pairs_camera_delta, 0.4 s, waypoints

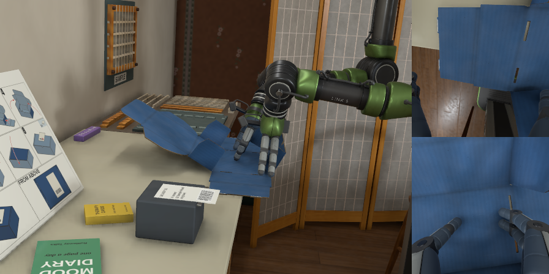R 98 41 1467, -39 86 31, 15 -28 95, 65, tips 0 -42 145, 12 40 147, -12 40 147. L 145 83 1244, -16 98 10, 9 -9 99, 126, tips 0 104 126, 12 -103 129, -12 -103 129. Base. Camera 1209, 6 -97 -24

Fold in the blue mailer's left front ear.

R: position x=+1 y=+14 z=+4 rotation rx=+0.4 ry=+0.1 rz=-0.6 grip=+14 thumb thumb_x=+0 thumb_y=-11 thumb_z=+1 index index_x=+0 index_y=+0 index_z=+0 middle middle_x=+0 middle_y=+6 middle_z=+2 | L: position x=-16 y=-8 z=+3 rotation rx=+1.5 ry=-0.9 rz=-0.2 thumb thumb_x=+0 thumb_y=+1 thumb_z=+0 index index_x=+0 index_y=+0 index_z=+0 middle middle_x=+0 middle_y=+0 middle_z=+1 | base forward=+0 left=+0 turn_left=+0.0
